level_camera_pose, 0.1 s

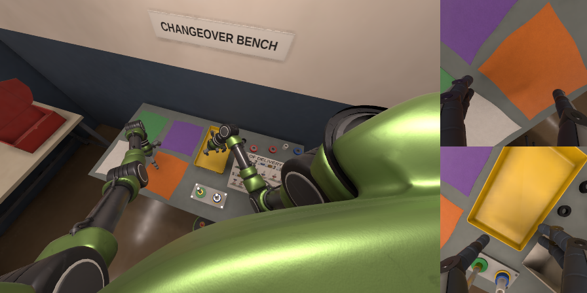R -30 815 393, -3 99 10, 95 0 33, 80, tips 0 -49 145, 12 48 146, -12 48 146. L -415 858 377, 0 100 0, 37 0 -93, 126, tips 0 75 145, 12 -74 147, -12 -74 147. Base. Head -22 62. Camera 981, 0 88 47, 100 0 0
R492704348497599510595500533080t500500500i500500500m500500500 L396715344500600500537500407126t500500500i500500500m500500500 B500500500 E500500

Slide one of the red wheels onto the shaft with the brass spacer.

R500705362497599514592497538080 L396714344
